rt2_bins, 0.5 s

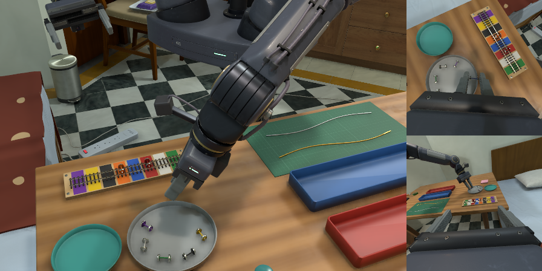R 447 -149 190, 47 83 -28, 84 -52 -13, 110. L 631 238 62, 14 -44 -89, -95 -31 0, 24. Camera 1018 539 523, -68 -43 -59, -54 84 0

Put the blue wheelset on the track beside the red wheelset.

0 128 128 128 128 128 128 0 112 72 128 128 128 191 203
